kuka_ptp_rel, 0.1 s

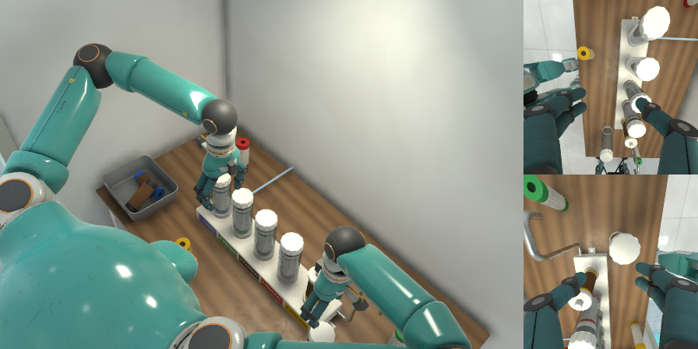R joints 100 89 -96 133 -84 71 72, 329 -278 211, -1 1 -100, -98 18 1, 69, tips 0 -44 145, 12 43 147, -12 43 147. L joints 112 49 -80 111 -72 85 73, 374 48 312, 1 0 -100, 98 -22 1, 70, tips 0 44 145, 12 -43 147, -12 -43 147. Torso joints 479. Base. Camera -143 -412 1128, 56 38 -73, 60 -80 4

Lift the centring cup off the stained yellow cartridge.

R: PTP_REL {A1 0.85, A2 -3.50, A3 0.96, A4 -3.61, A5 1.64, A6 0.93, A7 -0.03}
R: GRIP(70.0)
L: PTP_REL {A1 0.04, A2 -0.03, A3 0.01, A4 0.01, A5 0.01, A6 0.01, A7 0.05}
L: GRIP(69.8)
